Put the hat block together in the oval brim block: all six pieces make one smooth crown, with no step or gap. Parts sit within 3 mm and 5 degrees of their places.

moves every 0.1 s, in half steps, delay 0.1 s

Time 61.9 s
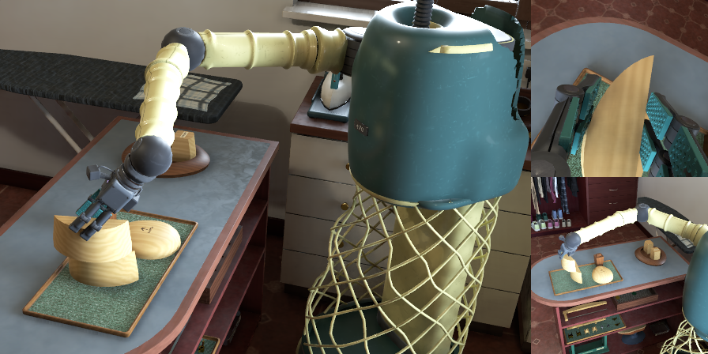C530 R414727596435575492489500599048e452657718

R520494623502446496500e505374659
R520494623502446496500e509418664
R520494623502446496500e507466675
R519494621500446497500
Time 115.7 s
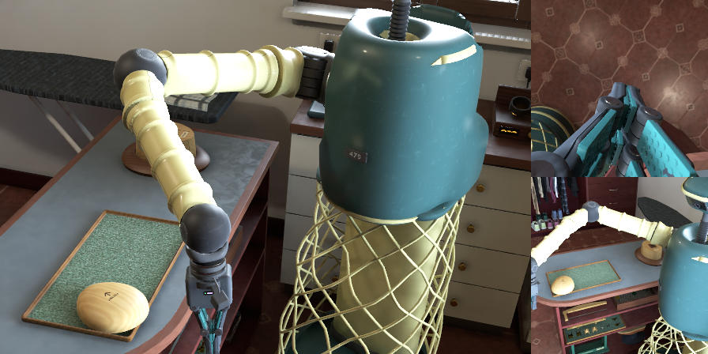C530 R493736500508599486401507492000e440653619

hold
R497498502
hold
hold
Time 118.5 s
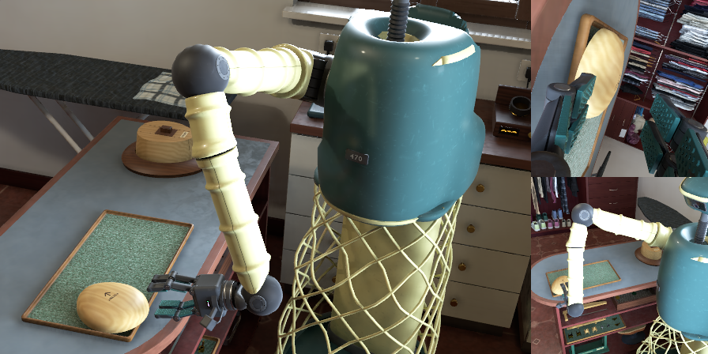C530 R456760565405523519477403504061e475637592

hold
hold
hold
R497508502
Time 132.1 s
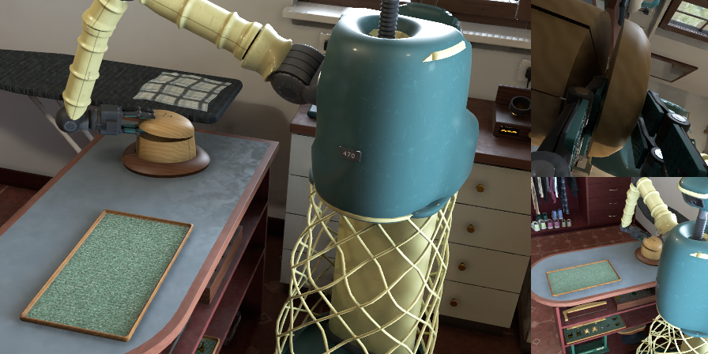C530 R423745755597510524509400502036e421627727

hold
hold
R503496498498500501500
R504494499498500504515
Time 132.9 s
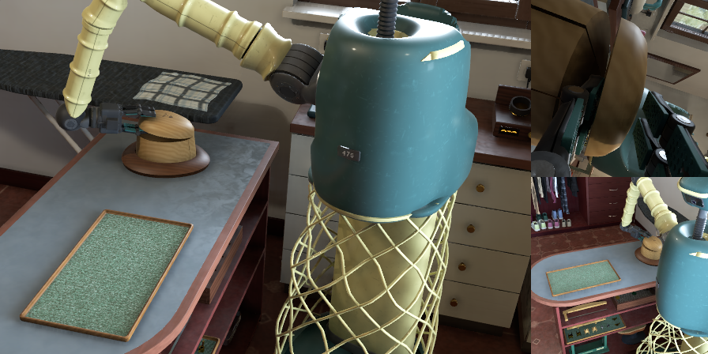C530 R423743755596513524512401503048e422623726

R477494492496500518500
R477500492494500525500
R482502493493500530500
R489502496493500533500
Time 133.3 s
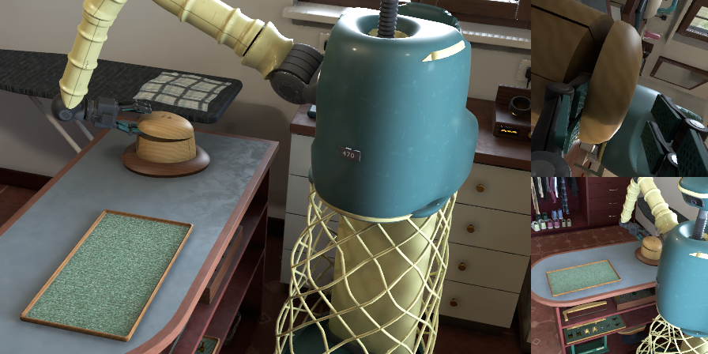C530 R418742754593528523527404507060e426616726

R495506496493500533500
R498508497493500533500
R496508498495500526500
R493508498496500518500e497516530
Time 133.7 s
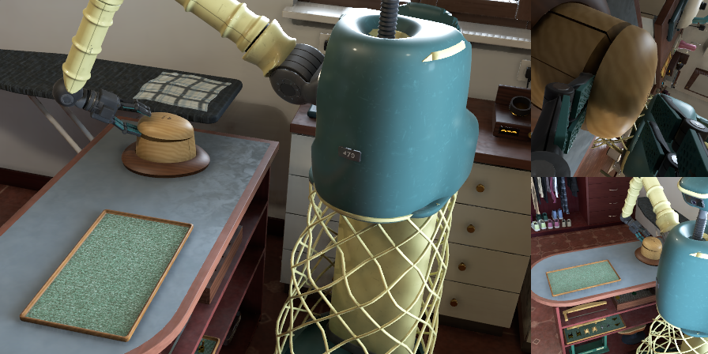C530 R417743753583552520550414512059e432606726

R486506495497500510500
R479500496498500507500
R469486496498500507500
R462472496498500504523
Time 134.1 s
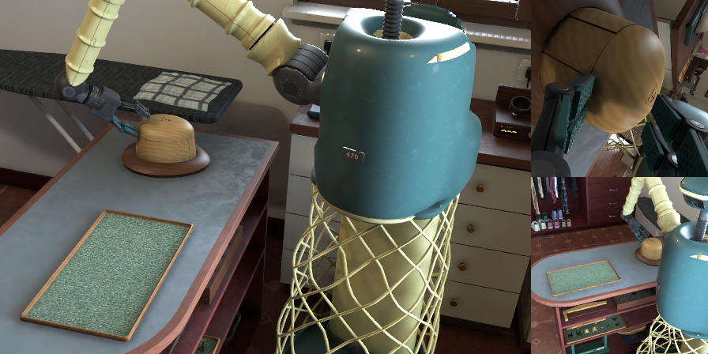C530 R414743752580557520555418513060e433606728

R462452496500500503500
R466438495500500503540
R471436494
R479446496
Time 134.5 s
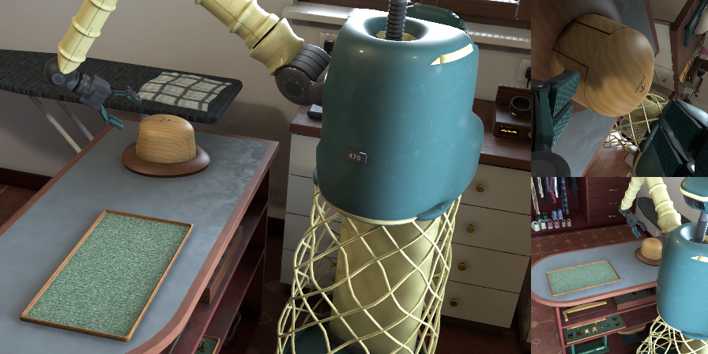C530 R406730751578559519558419514100e436601727

R489468498
hold
hold
hold
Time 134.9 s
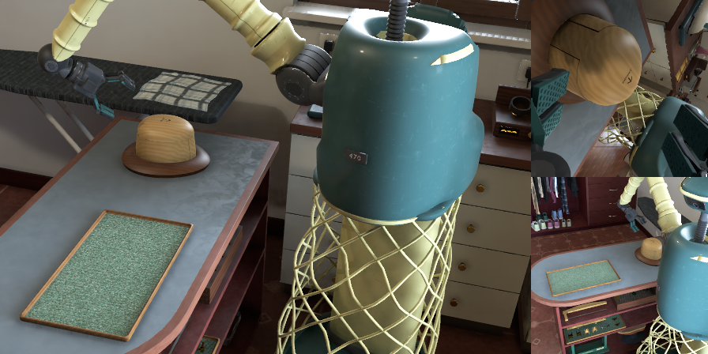C530 R404726750578559519558419514100e437600726

hold
hold
hold
R500498500
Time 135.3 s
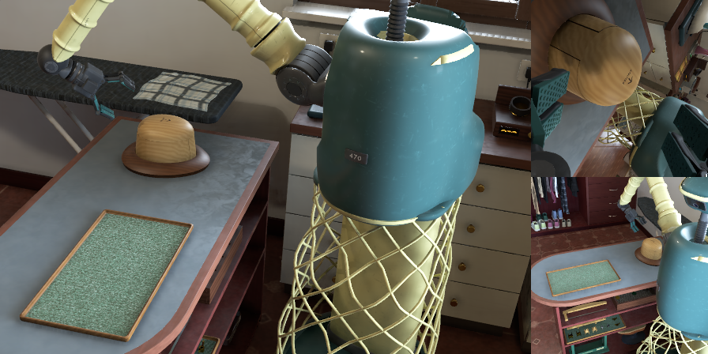C530 R404726751578559519557419514100e437600726

hold
hold
hold
hold
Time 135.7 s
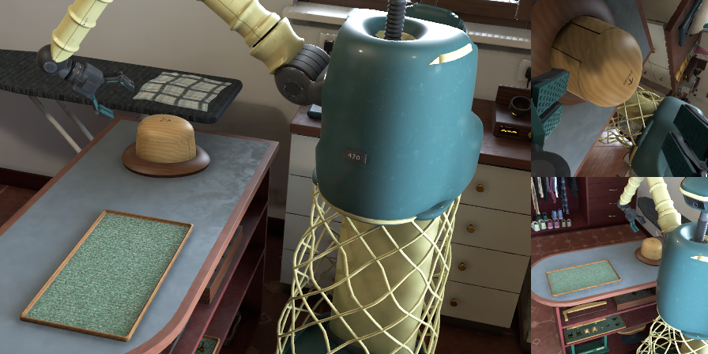C530 R403726751579559519557419514100e437599726

hold
hold
hold
hold
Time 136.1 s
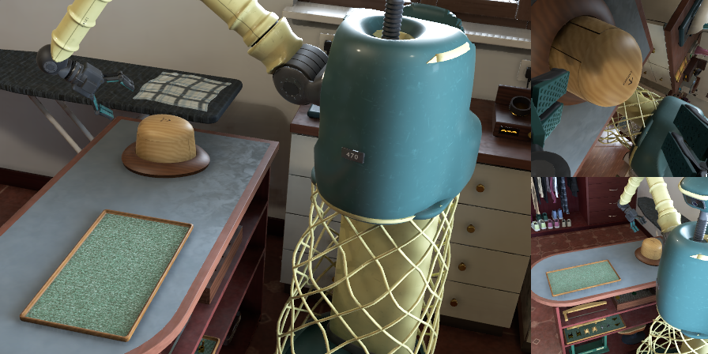C530 R404726751579559519557419514100e438598725

hold
hold
hold
hold
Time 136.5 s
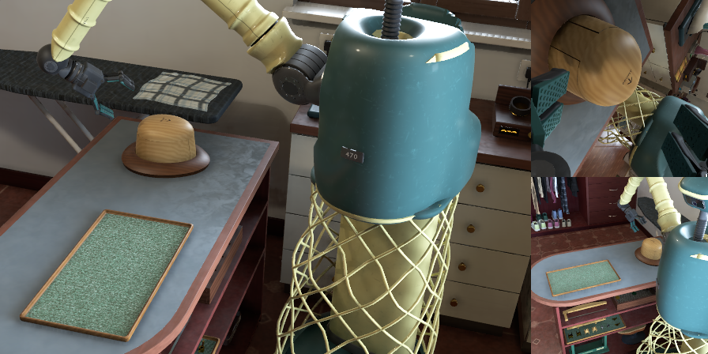C530 R404726751578559519557419514100e438598725

hold
hold
hold
hold
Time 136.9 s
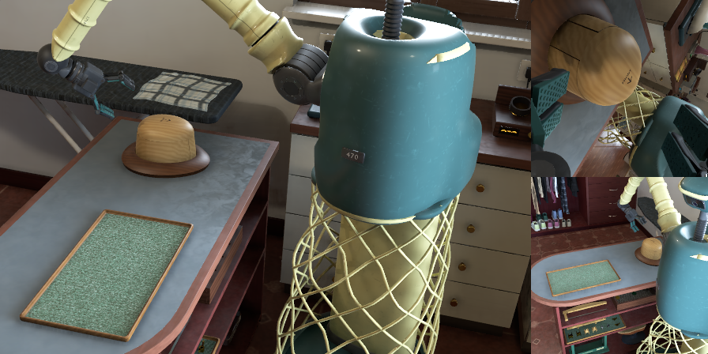C530 R404725751578559519557419514100e438598725

done
